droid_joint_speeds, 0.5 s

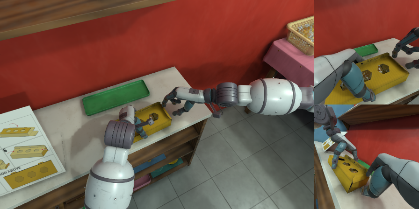R joints 105 55 -80 109 56 -19 36, 803 -76 56, 26 50 -83, 73 46 51, 25, tips 22 26 154, 22 88 154, 9 54 93. L joints 78 30 -32 107 42 -81 43, 812 80 42, 0 -35 -94, -100 8 -4, 104, tips 19 3 153, 28 -129 153, 5 -113 155. Torso joints 284. Base. Camera 397 222 782, 51 -29 -81, -51 -86 -1

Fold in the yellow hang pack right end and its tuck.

[-0.15, 0.04, 0.18, 0.07, -0.20, -0.09, 0.26, 0.74, 0.000, 0.000, 0.000, 0.000, 0.002, 0.001, 0.000, 0.000, 0.000, 0.00, 0.00, 0.00, 0.01, 0.00, 0.00, 0.00, 0.25, 0.000, 0.000, 0.000, 0.003, 0.000, 0.000, 0.000, 0.000, 0.000, 0.000, 0.000, 0.000, 0.002]
